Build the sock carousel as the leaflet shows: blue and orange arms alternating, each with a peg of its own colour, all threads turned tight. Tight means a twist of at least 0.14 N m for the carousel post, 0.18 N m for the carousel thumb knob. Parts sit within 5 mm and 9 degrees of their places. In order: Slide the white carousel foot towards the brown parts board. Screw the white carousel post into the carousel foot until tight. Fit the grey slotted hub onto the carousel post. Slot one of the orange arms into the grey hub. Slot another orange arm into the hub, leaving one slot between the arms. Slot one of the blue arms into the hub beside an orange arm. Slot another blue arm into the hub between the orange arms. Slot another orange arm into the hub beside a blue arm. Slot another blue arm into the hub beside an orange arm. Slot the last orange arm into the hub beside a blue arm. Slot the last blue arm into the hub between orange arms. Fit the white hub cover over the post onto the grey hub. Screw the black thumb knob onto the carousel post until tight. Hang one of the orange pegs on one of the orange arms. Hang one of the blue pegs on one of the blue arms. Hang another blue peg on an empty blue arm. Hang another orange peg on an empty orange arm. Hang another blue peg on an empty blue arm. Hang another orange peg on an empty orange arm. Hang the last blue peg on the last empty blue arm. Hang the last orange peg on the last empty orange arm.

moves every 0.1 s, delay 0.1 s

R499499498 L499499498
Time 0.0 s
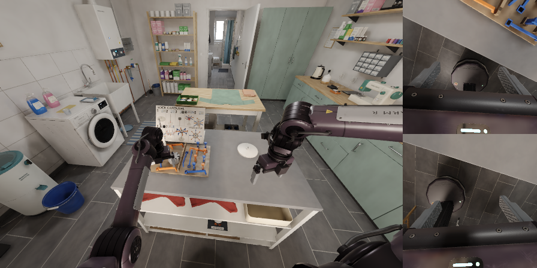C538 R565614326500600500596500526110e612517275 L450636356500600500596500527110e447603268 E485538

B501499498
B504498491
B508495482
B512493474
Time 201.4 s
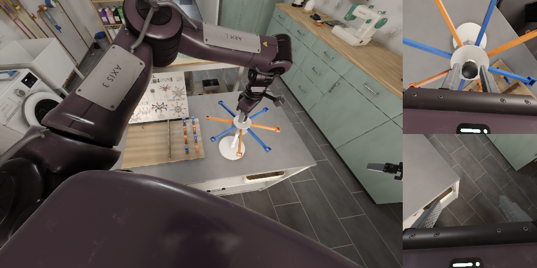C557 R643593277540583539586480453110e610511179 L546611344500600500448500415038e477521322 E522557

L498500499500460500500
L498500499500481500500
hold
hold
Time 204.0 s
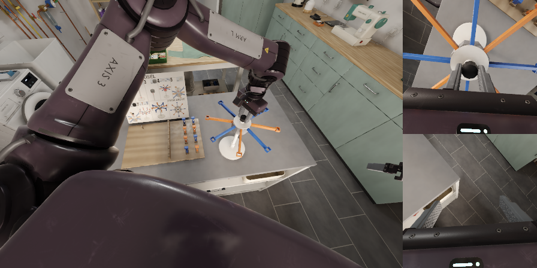C557 R643593277540583539586480453110e610511179 L546612344500600500462500593029e480511316 E522557

L498499499500551500500e503502499
L498499499500551500500e504502499
L498499499500551500500e504503500
L498499499500551500500e504502499
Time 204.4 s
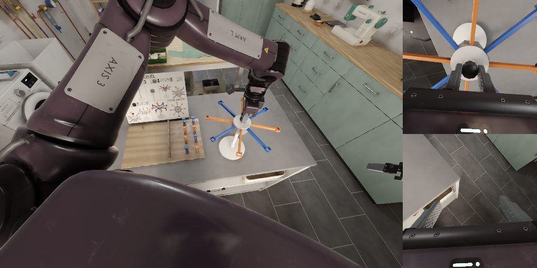C557 R643593277540583539586480453110e610511179 L546611344500600500530500596029e480511316 E522557

L498499499500550500500e505499497
L498499499500551500500
L498499499500551500500
L498499499500551500500
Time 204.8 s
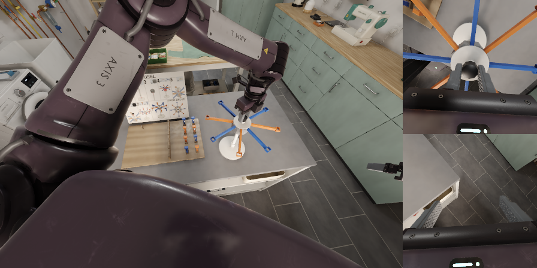C557 R643593277540583539586480453110e610511179 L546611344500600500588500547029e480509315 E522557

L498499499500539500500
L498499499500518500500
hold
L498499499500500500500
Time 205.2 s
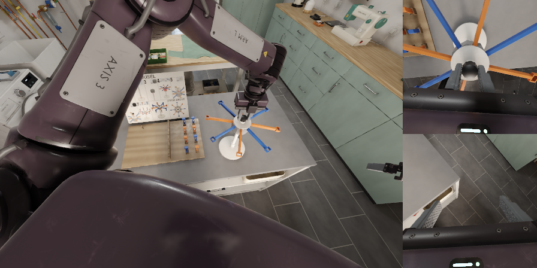C557 R643593277540583539586480453110e610511179 L546612344500600500600500494029e482506311 E522557

hold
L498499499500500500510
L498499499500500500508
hold
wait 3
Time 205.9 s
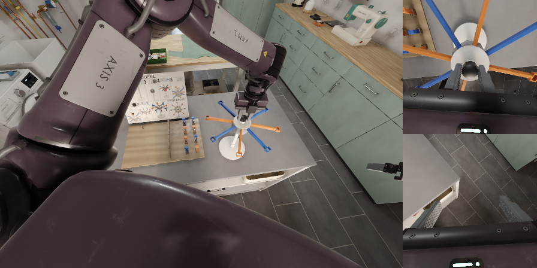C557 R643593277540583539586480453110e610511179 L546611343500600500600500494037e482505311 E522557

L499499499500489500500
L499500499500468500500
L498500500500454500500
L498500500500450500500
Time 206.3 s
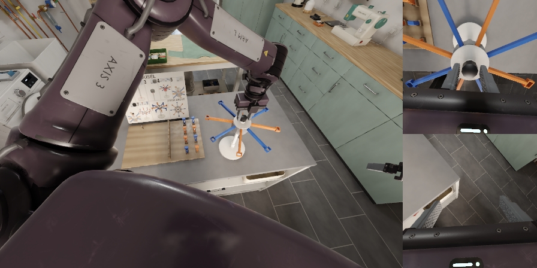C557 R643593277540583539586480453110e610511179 L546612344500600500597500526037e481508314 E522557

L498499499500450500500
L498499499500450500500
L498499499500450500500
L498500499500450500500
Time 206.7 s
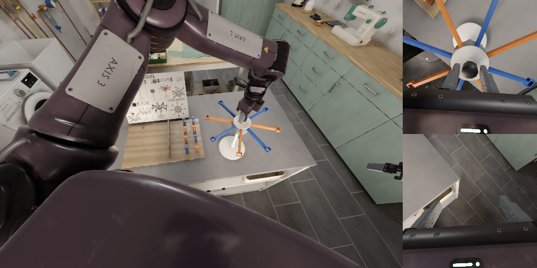C557 R643593277540583539586480453110e610511179 L546611344500600500559500580037e479512317 E522557

L499500499500450500500
L498499499500450500500
L498499499500450500500
L498500499500450500500
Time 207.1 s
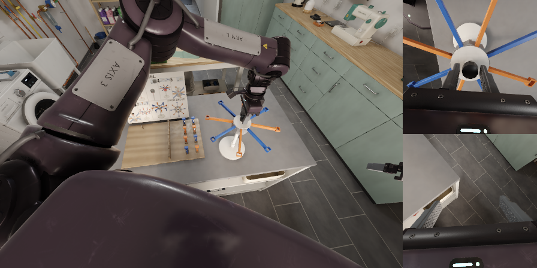C557 R643593277540583539586480453110e610511179 L546611344500600500486500599037e477518321 E522557

L498500499500450500500e504507501
L498499499500450500500e505500498
L499499499500450500500e505500498
L499499499501450500500e504501499
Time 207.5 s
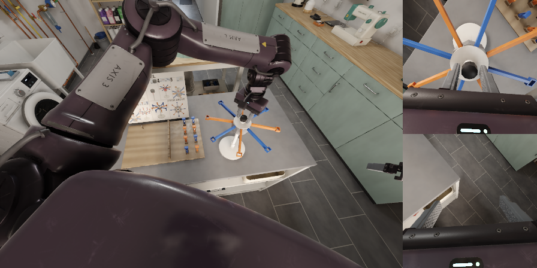C557 R643593277540583539586480453110e610511179 L546611343500600500421500561037e477521322 E522557

L498499499500450500500e504499498
L498499499500449500500
L498499499500449500500e504502499
L498500499500450500500e504500498
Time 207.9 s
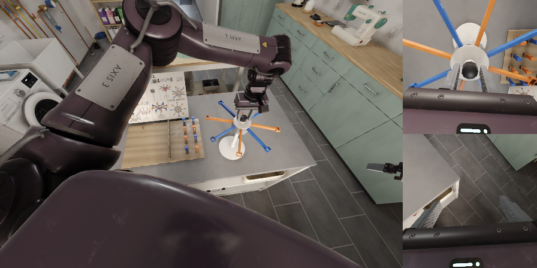C557 R643593277540583539586480453110e610511179 L546611344500600500402500479037e477521322 E522557

L498500499500450500500e504502499
L498499499500450500500e504501499
L498499499500450500500e503501499
L498499499500450500500e503502499
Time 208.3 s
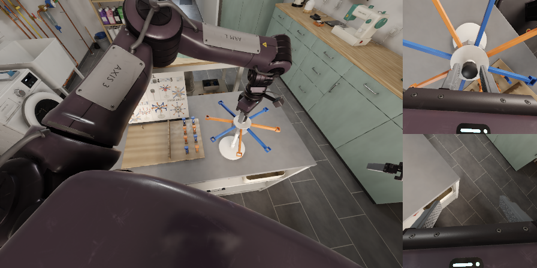C557 R643593277540583539586480453110e610511179 L546612344500600500437500422037e477521322 E522557

L498499499500450500500e504500498
L499499499500449500500e504502499
L499500499500461500500e504502499
L498500499500482500500
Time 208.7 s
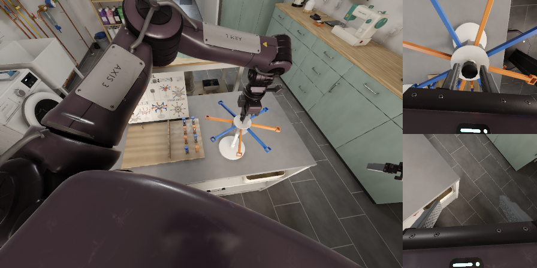C557 R643593277540583539586480453110e610511179 L546611343500600500509500400037e477521322 E522557

L498499499
hold
L498499499500500500484
hold
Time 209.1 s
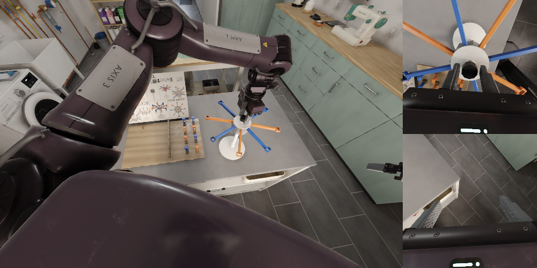C557 R643593277540583539586480453110e610511179 L546611344500600500525500403037e477521322 E522557

hold
hold
hold
hold
L498499499501512499500
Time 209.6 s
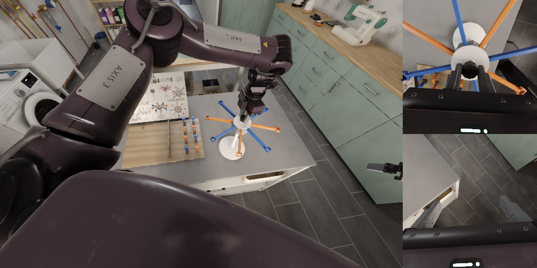C557 R643593277540583539586480453110e610511179 L546611344500600500525500403029e477521322 E522557

L498500499500533499490
L498500499500546500500
L499500499501550500500e508488492
L498500499500551500500
